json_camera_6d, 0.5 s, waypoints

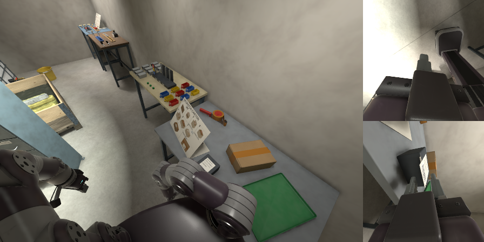R 105 341 888, 78 -32 54, 14 -75 -65, 38. L -450 314 623, 0 68 73, 100 7 -6, 0. Base. Camera 962, 0 -68 -73
{"right": {"position": [0.105, 0.341, 0.888], "rotation": [-0.608, -0.581, 0.541, 0.141, -0.749, -0.647], "gripper": 0.038}, "left": {"position": [-0.450, 0.314, 0.623], "rotation": [0.088, -0.731, 0.677, 0.996, 0.067, -0.058], "gripper": 0.000}, "base": [0.000, 0.000, 0.000]}

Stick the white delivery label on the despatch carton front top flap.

{"right": {"position": [0.125, 0.332, 0.902], "rotation": [-0.620, -0.576, 0.533, 0.143, -0.751, -0.644], "gripper": 0.038}, "left": {"position": [-0.451, 0.315, 0.623], "rotation": [0.088, -0.730, 0.678, 0.996, 0.068, -0.056], "gripper": 0.000}, "base": [-0.001, 0.000, 0.000]}
